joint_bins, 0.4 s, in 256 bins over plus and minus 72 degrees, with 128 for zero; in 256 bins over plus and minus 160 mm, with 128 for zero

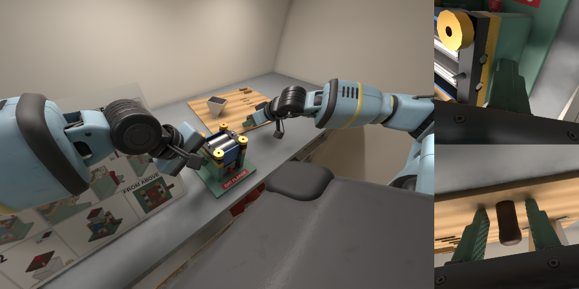R joints 114 99 -91 124 -121 48 -136, 480 -499 25, 68 -7 -73, 11 99 1, 42. L joints 133 1 -97 94 105 -48 86, 407 -196 76, -5 -57 -82, 6 82 -57, 0. Torso joints 360. Base. Head -42 44. Camera 191 -54 385, 54 -48 -69, -67 -75 0

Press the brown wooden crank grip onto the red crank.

128 128 128 128 128 128 128 0 128 128 128 128 128 128 128 0 128 128 128 128 128 128
